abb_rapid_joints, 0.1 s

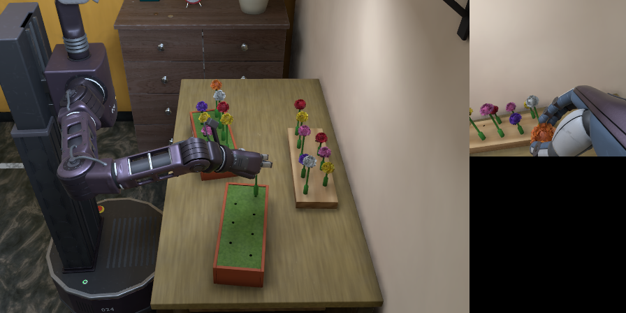R joints 116 85 -105 90 -67 43 -138, 532 -383 202, 34 72 -61, 90 -43 1, 26, tips 13 19 105, 20 56 106, 5 61 105, -8 35 51, -18 34 46. Torso joints 522. Base. Camera 402 -1257 965, 6 76 -65, 100 -8 0
MoveAbsJ [116.4,84.8,-105.2,90.1,-67.1,42.8,-138.4], vmax, fine, tool0;
g_MoveTo 26.2;
Set_thumb [12.9,19.4,104.7];
Set_index [19.7,55.6,105.8];
Set_middle [5.2,60.7,105.2];
Set_ring [-8.1,34.5,50.8];
Set_little [-18.2,34.0,46.1];
Set_torso [521.6];
Set_base [0.0,0.0,0.0];

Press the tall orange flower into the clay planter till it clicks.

MoveAbsJ [115.6,84.9,-105.4,90.1,-66.6,41.8,-139.2], vmax, fine, tool0;
g_MoveTo 10.7;
Set_thumb [13.5,25.2,103.7];
Set_index [19.3,52.9,105.2];
Set_middle [5.2,57.7,104.4];
Set_ring [-8.1,34.6,50.6];
Set_little [-18.0,34.0,46.1];
Set_base [-0.1,-0.2,0.0];
